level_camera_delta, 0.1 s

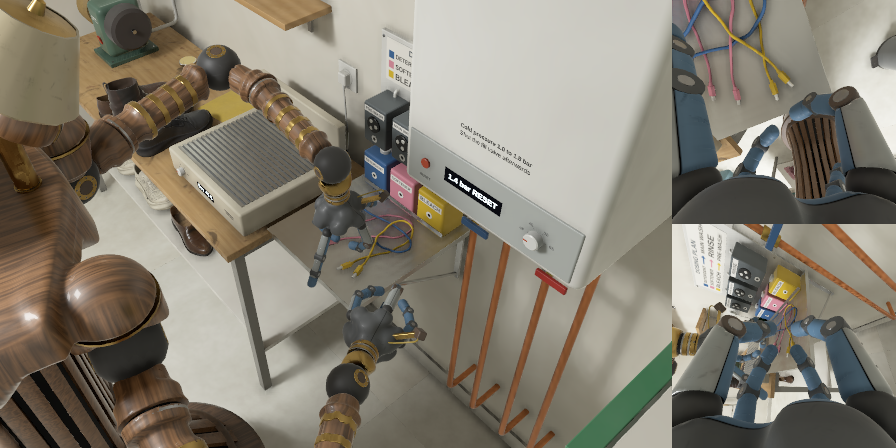R 75 1089 866, 34 25 91, -39 92 -11, 35, tips 0 -28 179, 27 0 178, 0 27 178, -27 0 178. L -26 1132 1081, 6 99 11, 84 1 -54, 27, tips 0 24 163, 143 0 161, 0 -24 163, -145 0 159. Base. Camera 2115, -3 70 71, 100 4 0

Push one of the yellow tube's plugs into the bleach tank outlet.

R499499502500500500501i500500500m500500500r500500500 L499500502500500500499t500501501i504500496m500500500r499500499 B498480496
